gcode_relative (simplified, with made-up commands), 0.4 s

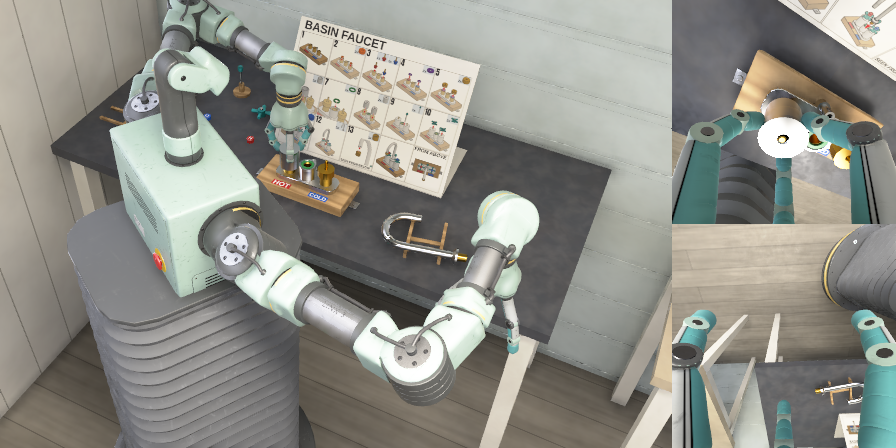R 376 -455 1107, 0 0 -100, 0 100 0, 142, tips 0 -82 147, 71 41 147, -71 41 147. L 391 276 948, 0 0 -100, 100 3 0, 43, tips 0 29 146, 26 -16 146, -26 -15 146. Base. Camera -341 -1050 2205, 39 59 -71, 85 -52 3

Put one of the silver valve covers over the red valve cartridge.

T2 G91 G1 X0.0 Y0.4 Z-10.9 A0.0 B0.0 C0.0 S40.3
T2 M100 (thumb) 0.0 16.2 5.7
T2 M100 (index) 20.9 -10.5 8.9
T2 M100 (middle) -21.6 -10.6 9.8
